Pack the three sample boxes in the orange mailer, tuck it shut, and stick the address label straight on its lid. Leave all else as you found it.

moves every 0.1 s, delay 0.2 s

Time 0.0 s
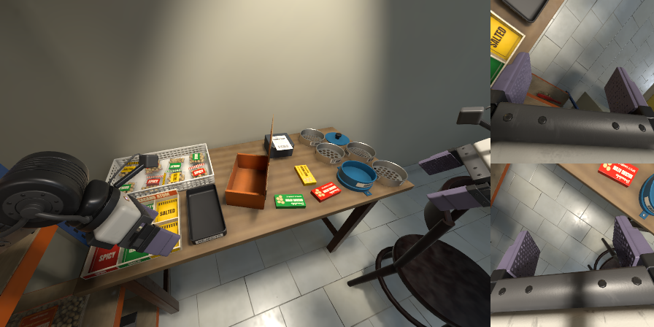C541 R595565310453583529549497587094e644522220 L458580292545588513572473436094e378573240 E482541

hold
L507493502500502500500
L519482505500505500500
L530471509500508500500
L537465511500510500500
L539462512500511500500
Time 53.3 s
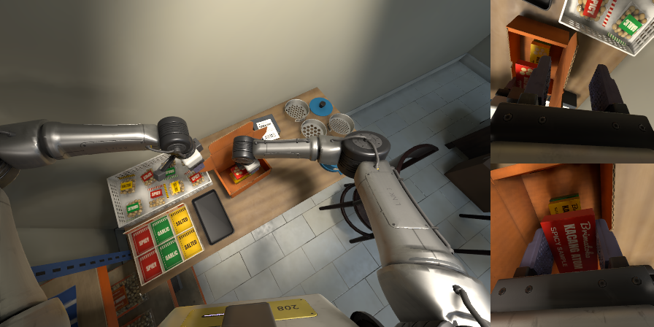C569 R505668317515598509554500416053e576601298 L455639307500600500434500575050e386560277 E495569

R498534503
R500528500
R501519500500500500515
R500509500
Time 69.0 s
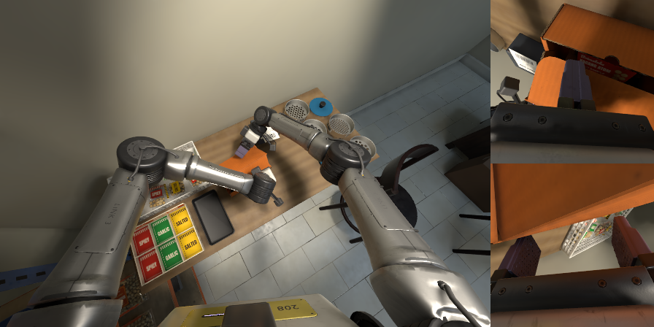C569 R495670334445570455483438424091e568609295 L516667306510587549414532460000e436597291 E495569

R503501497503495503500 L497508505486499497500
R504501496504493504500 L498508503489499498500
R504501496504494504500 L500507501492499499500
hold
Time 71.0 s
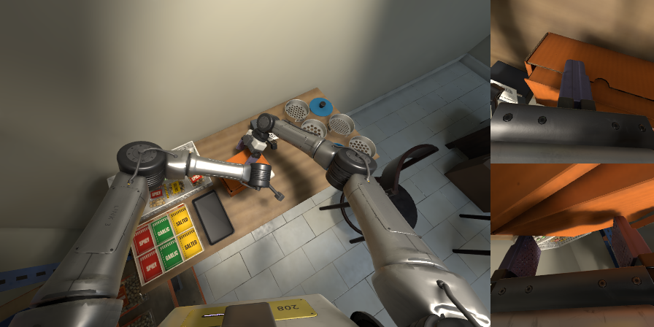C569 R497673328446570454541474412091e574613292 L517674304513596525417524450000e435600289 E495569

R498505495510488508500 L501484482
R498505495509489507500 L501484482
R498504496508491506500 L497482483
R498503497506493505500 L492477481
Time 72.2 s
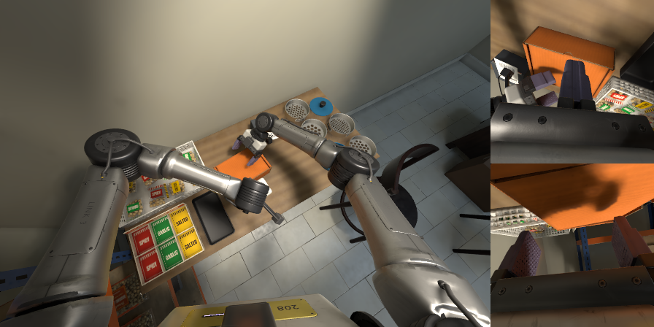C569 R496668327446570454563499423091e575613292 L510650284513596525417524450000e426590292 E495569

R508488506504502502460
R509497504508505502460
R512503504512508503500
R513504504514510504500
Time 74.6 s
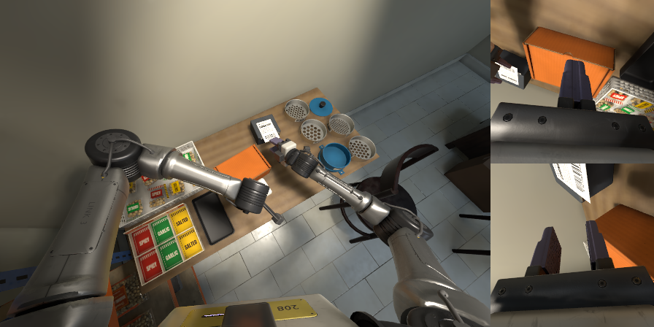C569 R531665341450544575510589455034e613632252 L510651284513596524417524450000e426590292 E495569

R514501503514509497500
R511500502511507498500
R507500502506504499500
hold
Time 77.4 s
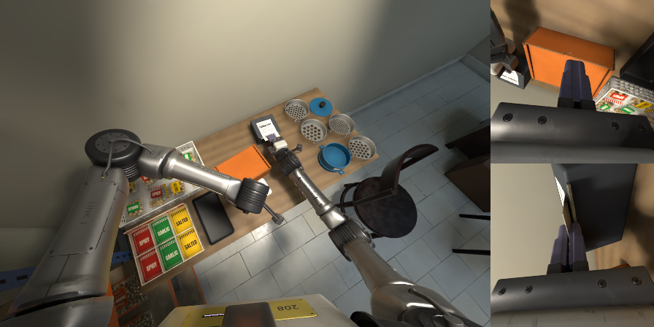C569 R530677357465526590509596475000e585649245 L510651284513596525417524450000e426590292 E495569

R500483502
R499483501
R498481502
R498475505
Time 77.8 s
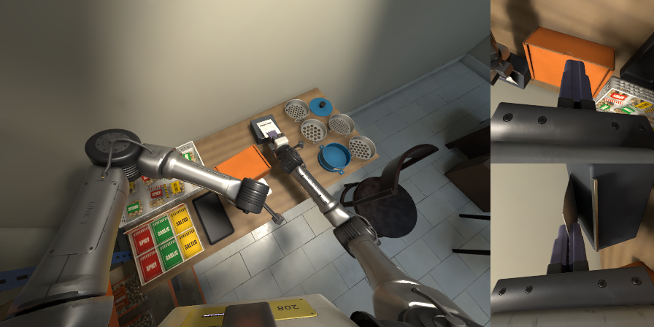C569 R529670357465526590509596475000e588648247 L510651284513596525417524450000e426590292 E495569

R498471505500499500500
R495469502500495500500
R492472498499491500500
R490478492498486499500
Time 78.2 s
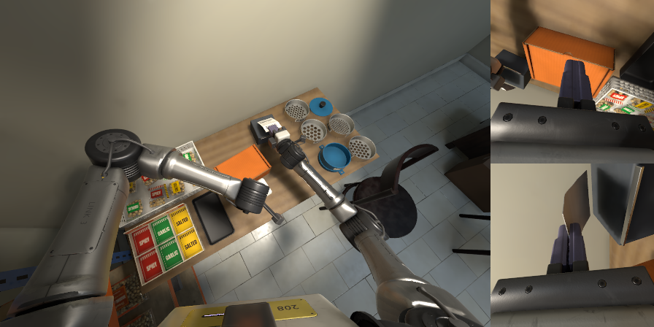C569 R529660359464526590510597476000e593644251 L510651284513596525417524450000e426590291 E495569

R489484488497483498500
R489488485496481498500
R488490485497481498500
R488492484497481497500
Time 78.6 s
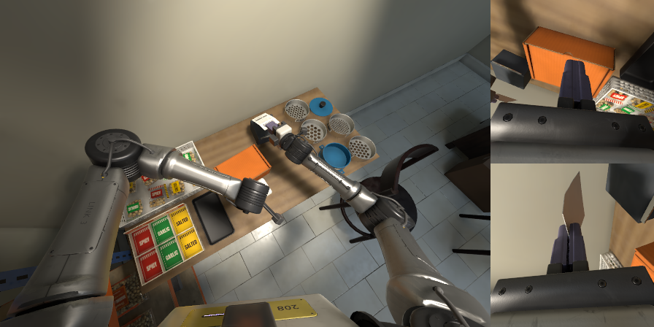C569 R524651355448530580516595475000e604633260 L510651284513596525417524450000e426590292 E495569

R487494483497480497500
R487494483497480497500
R488496483497481497500
R488498482498481497500
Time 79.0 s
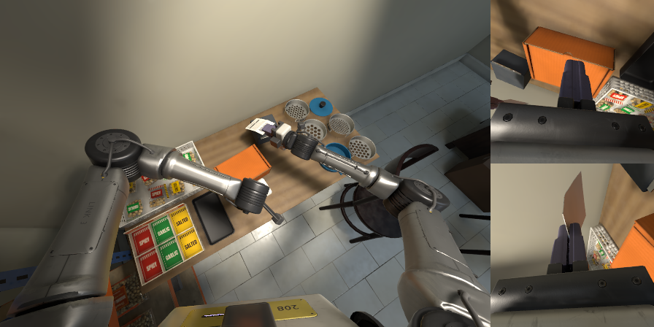C569 R519648349430535562527594477000e614616270 L510651284513596525417524450000e426590292 E495569

R488500482498481497500
R488501482498480496500
R487501483498480496500
R488502483499481496500
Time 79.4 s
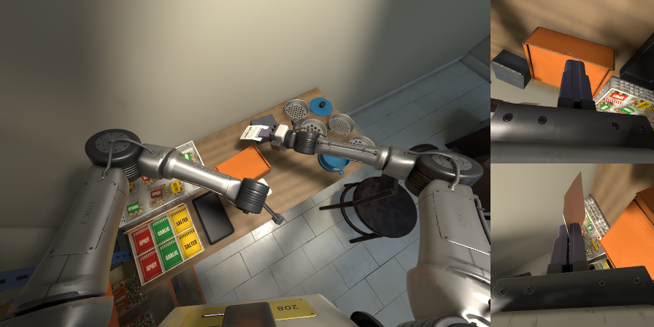C569 R514647341418540540536592483000e616596282 L510651284513596525417524450000e426590292 E495569

R488504482499481496500
R488505482499481496500
R488505483499481496500 L498500501
R488505483500481496500 L489502506499500498500
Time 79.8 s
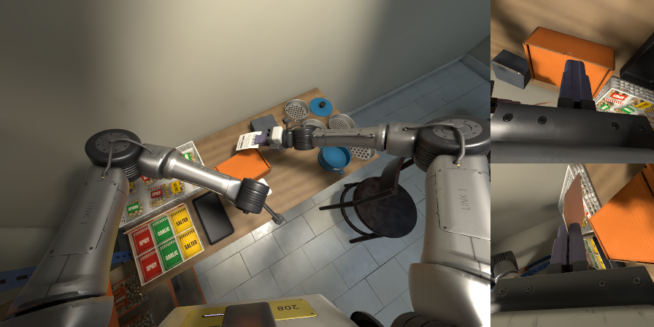C569 R510648334412545516544589492000e607579293 L510651284513596525417524450000e426590292 E495569

R488506483500481496500 L478506511499501497500
R487506484500481496500 L467509517498501496500
R488506485500481496500e473493510 L461511520498502495500
R489505486501481496500e476498508 L459511521497502494500
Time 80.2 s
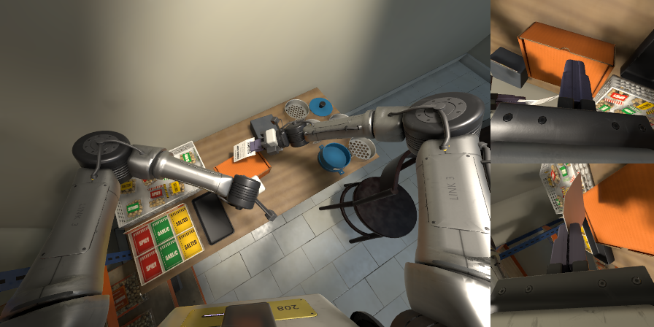C569 R505651327414550493550587505000e596571299 L504652287515596524417526451000e420590290 E495569

R490506487501481496500e479501506 L459512521497502494500
R489505488501481496500e478503506 L460511521498502494500e459493480
R490504489501481496500e479504505 L461510521498501495500e464491481
R490503490502484497500e482505504 L466508518498501496500
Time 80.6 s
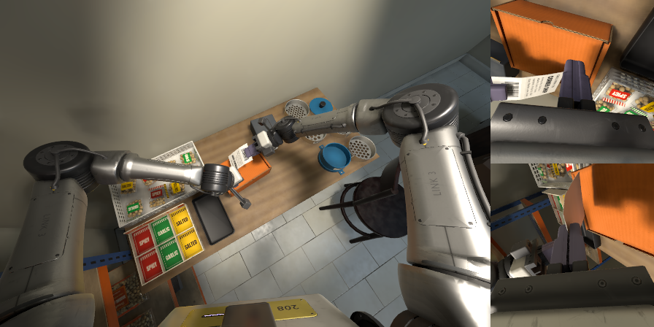C569 R501653322421555471551584520000e586569303 L488657295524595519418530452000e401588283 E495569

R493504492501487497500e487505502 L473508514498501496500
R497502495 L486504507
hold
R501500500500500500500
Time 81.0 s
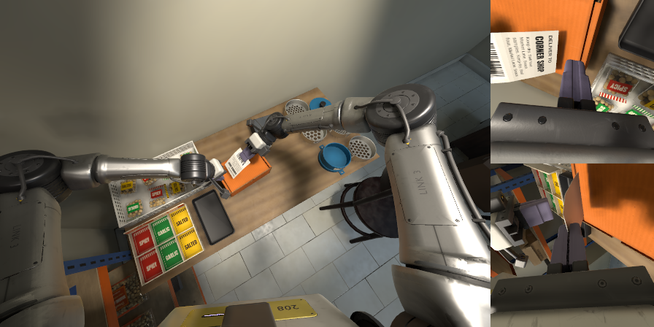C569 R497654318432559456549581532000e578571305 L475660302530594516419534452000e389585276 E495569

R500500501
R499500500 L499500500
hold
hold
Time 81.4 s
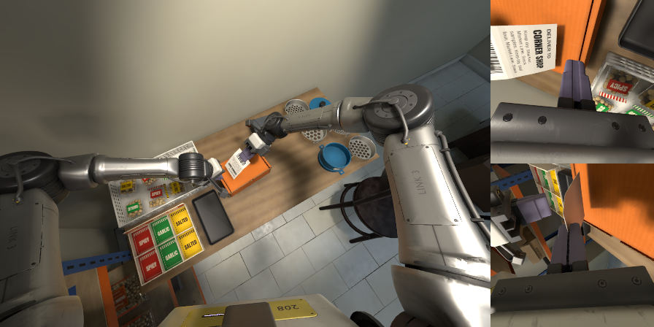C569 R497654318432559455549581532000e578571305 L474660302530594516419534452000e388585275 E495569

R501510501e503512498
R503520502e503523497 L502501501
R507523503500500500500e505527496 L509506505
R509519506e506523495 L517512510
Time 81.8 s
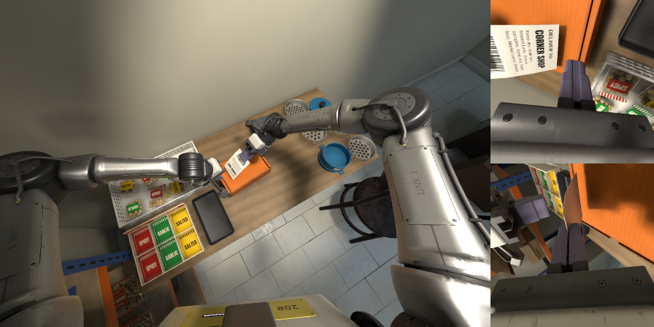C569 R497657318432559456549581532000e578573304 L474660302530594516419534452000e387585275 E495569

R511517508e504520496 L525517516
R510516507 L527519518
R508516505 L524519516
R507515504 L519516512
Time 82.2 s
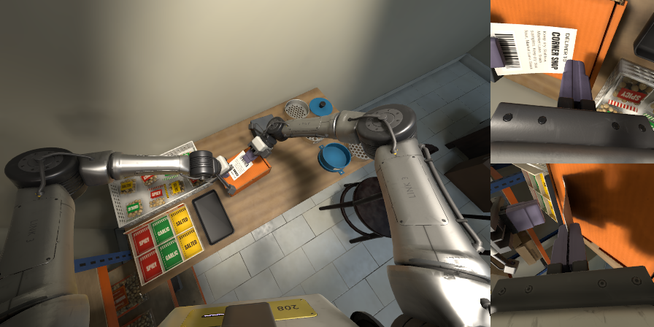C569 R501665320432559455549581532000e580583303 L482666307530594516419534452000e394588279 E495569

R505514504 L513516509
R504513503 L509515506
R502508501 L505514503
R501504500500500500514 L502512501
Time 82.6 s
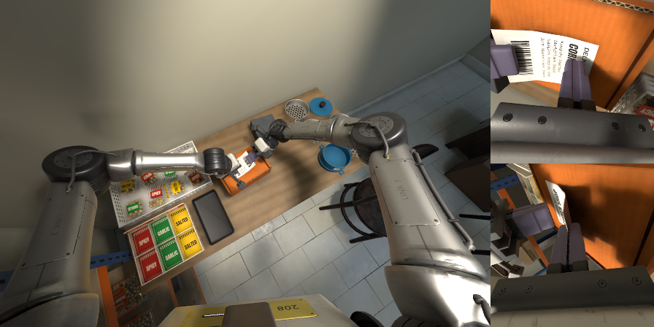C569 R504671322432559456549581532000e579588302 L489672312530594516419534452000e404594283 E495569

L500508500
L499504500
hold
hold
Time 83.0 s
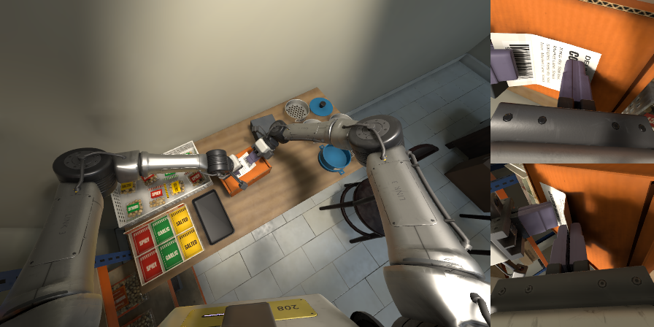C569 R504672322432559456549581532006e579590301 L490676312530594516419534452000e406596283 E495569

hold
hold
hold
R506498504
R512497508
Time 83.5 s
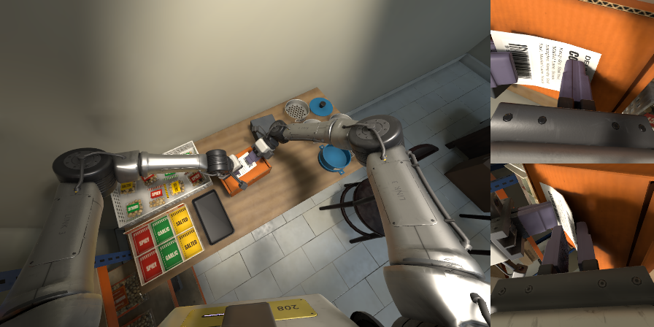C569 R504672322432559456549581532014e579590301 L490676312530594516419534452000e406596283 E495569

R517497511
R516496510 L499503500
R518490512 L499499500
R522482514 L501494501
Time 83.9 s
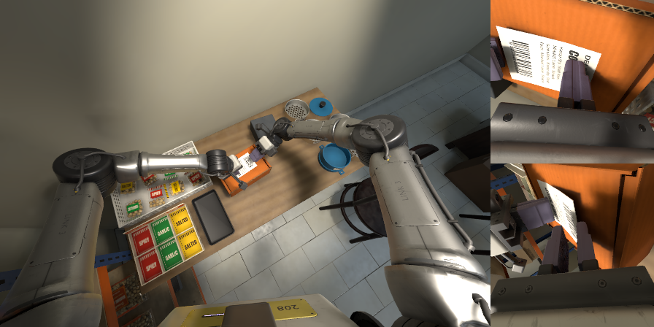C569 R509671325432559456549581532014e580589301 L490676313530594516419534452000e406596283 E495569

R526472517501500499500e520484499 L507492505
R528465519502500498540e525481497 L515493510
R529459519503500496540e524473498 L520498512
R527457517503500495540e519465499 L519502512
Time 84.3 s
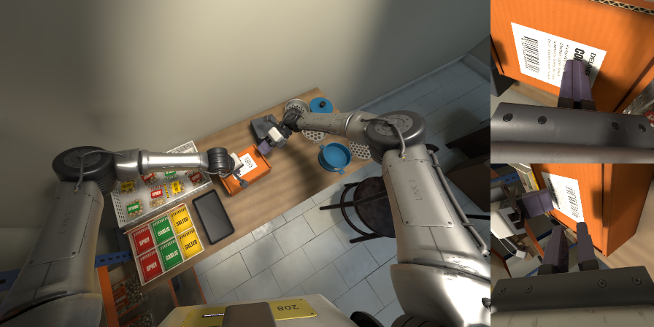C569 R518663332433560456550580533014e586585301 L492674314530594516419534452000e407595283 E495569

R521462514503499495537 L511507507
R516471510502499496500 L503510503
R509484505501500498500 L499508500
R503494502
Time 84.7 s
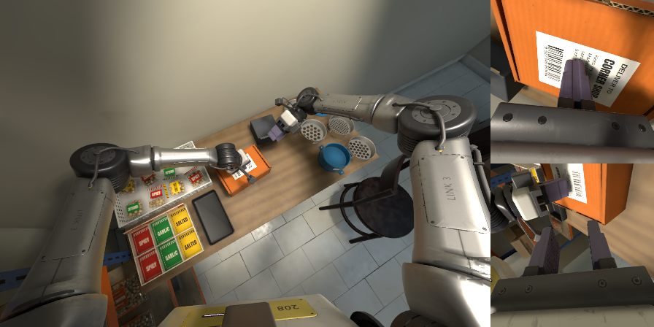C569 R528647338437566459555575537042e594573300 L498675318530594516419534452000e414597286 E495569

R500500500 L499499499
L501495500
L508493504
L515493510
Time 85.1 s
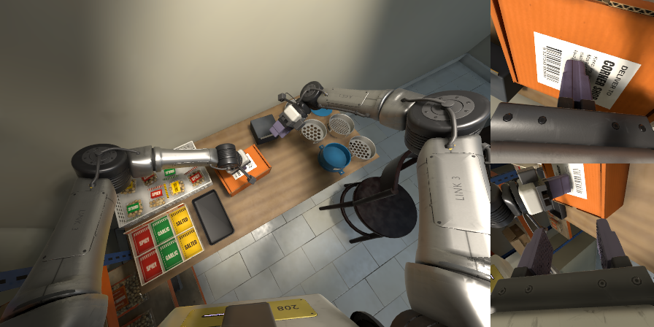C569 R530644339438567459556574537057e596570299 L498676318530594516419534452000e414597286 E495569

L520497513
L518502512
L511508507
L504510502
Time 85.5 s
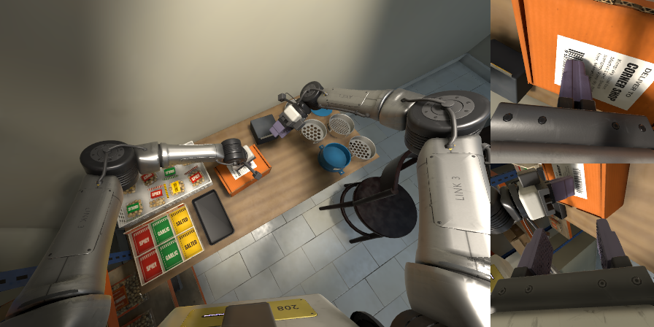C569 R530644339438567459556574537057e596570299 L504674322530594516419534452000e419596288 E495569

L500508500
hold
L500499500
L500495500
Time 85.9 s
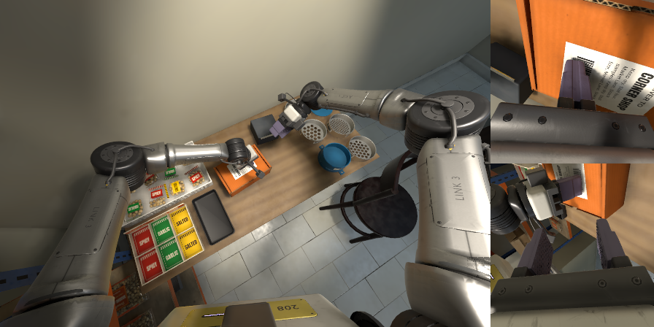C569 R530644339438567459556575537057e596570300 L506676323530594516419534452000e423598288 E495569

L500495500
hold
hold
hold
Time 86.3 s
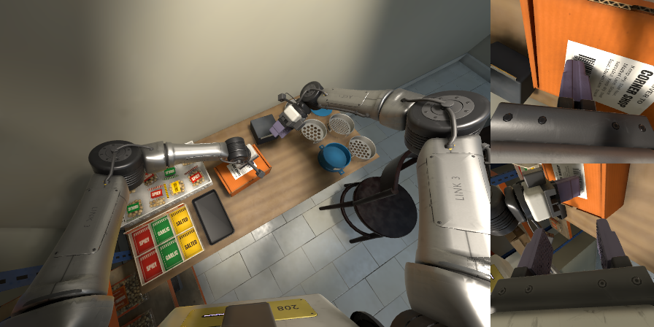C569 R530644339438567459556574537057e596570300 L506675323530594516419534452000e423597288 E495569

L498486499500500500540
L496472498500500500540e491480505
L490461496500500500540
L484459492500500500540
L475463486500500500540
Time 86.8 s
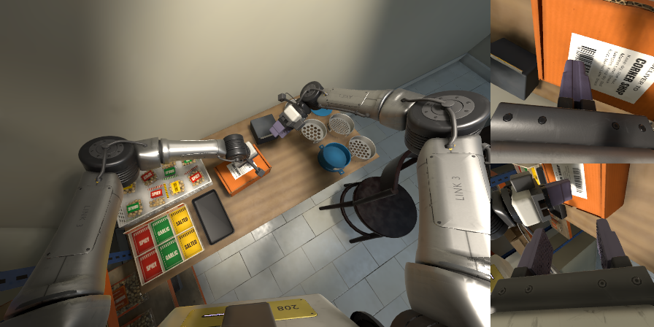C569 R530644339438567459556575537057e596570300 L505667322530594516419534452000e420594289 E495569

L468469482500500500540
L464474481500500500535
L464476481
L468480483
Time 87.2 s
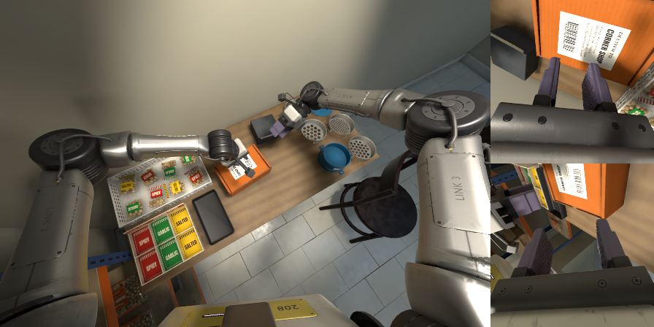C569 R530644339438567459556575537057e596570300 L494652316530594517419535452035e408584287 E495569

L475484487
L487491493
L496497498
hold
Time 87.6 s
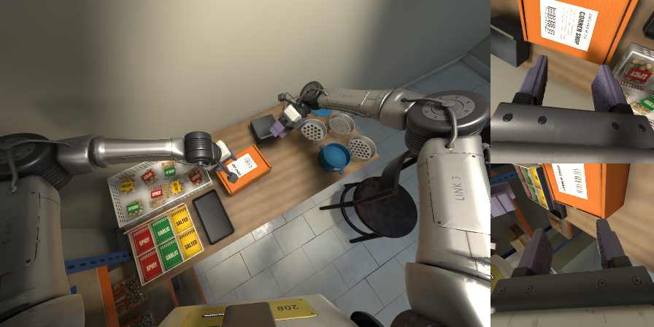C569 R530644339438567459556575537057e596570300 L482644310530594517419535452057e394578281 E495569

L500501500
hold
hold
hold
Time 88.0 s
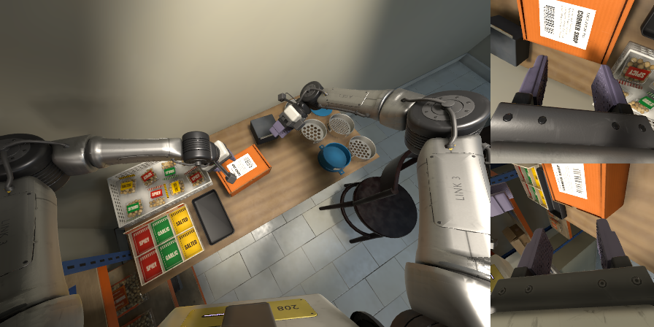C569 R530644339438567459556574537057e596570300 L482644310530594517419535452057e392577280 E495569

hold
hold
hold
hold
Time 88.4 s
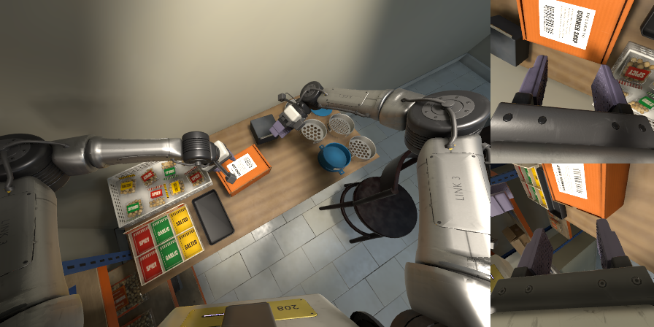C569 R530644339438567459556574537057e596570300 L482644310530594517419535452057e392577280 E495569

hold
hold
hold
hold
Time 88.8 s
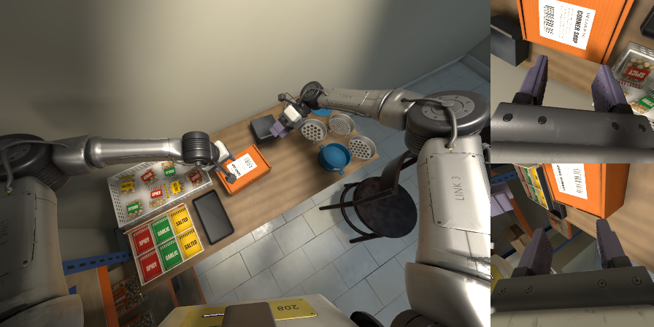C569 R530644339438567459556574537057e596570300 L482644310530594517419535452057e392577280 E495569

done
